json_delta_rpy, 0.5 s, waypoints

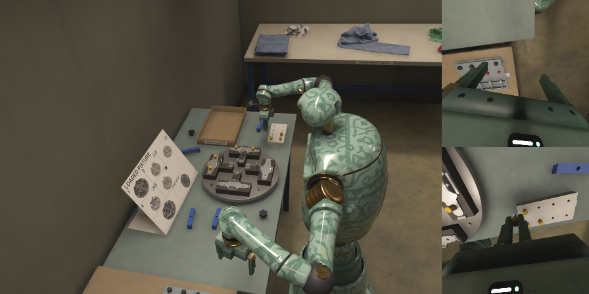R 387 -481 947, -1 -1 -100, 0 -100 1, 13. L 341 451 1045, 0 0 -100, -94 34 0, 110. Base. Camera 106 1190 2126, 25 -76 -61, -97 -24 -9

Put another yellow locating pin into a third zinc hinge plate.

{"right": {"position": {"x": 63.4, "y": 186.2, "z": 21.9}, "rotation": {"roll": 0.4, "pitch": 0.1, "yaw": 0.0}, "grip": 0.00}, "left": {"position": {"x": 0.1, "y": 0.1, "z": 0.0}}}
